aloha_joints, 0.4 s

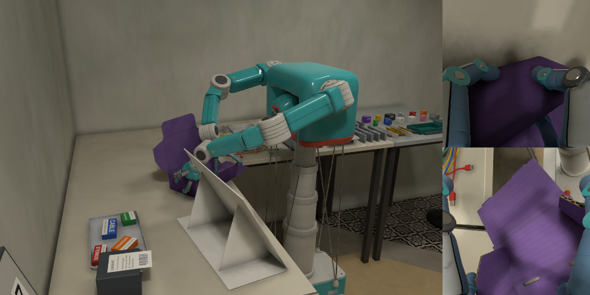R joints 89 8 -105 62 119 -95 26, 367 -71 880, -47 -40 -79, 62 49 -62, 126, tips 0 -82 118, 82 0 117, 0 92 112, -82 0 117. L joints 73 33 -89 68 97 -31 -147, 592 70 856, 30 -50 -81, 92 -6 38, 55, tips 0 31 121, 33 0 121, 0 -38 122, -27 0 121. Torso joints 490. Base. Camera 888 1508 1538, -28 -90 -34, -95 31 -1
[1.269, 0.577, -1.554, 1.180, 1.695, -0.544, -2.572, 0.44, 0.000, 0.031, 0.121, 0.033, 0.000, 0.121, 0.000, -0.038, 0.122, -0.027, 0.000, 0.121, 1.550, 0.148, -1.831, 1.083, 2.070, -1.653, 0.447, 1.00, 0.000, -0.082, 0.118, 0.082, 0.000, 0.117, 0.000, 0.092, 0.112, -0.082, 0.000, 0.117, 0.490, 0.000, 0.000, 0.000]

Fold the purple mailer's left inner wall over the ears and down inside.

[1.251, 0.571, -1.530, 1.166, 1.732, -0.553, -2.609, 0.32, 0.000, -0.001, 0.104, 0.002, 0.010, 0.109, -0.003, -0.004, 0.105, 0.010, 0.009, 0.097, 1.544, 0.134, -1.833, 1.056, 2.076, -1.676, 0.434, 1.00, 0.000, -0.082, 0.118, 0.082, 0.000, 0.117, 0.000, 0.094, 0.103, -0.082, 0.000, 0.117, 0.490, 0.000, 0.000, 0.000]
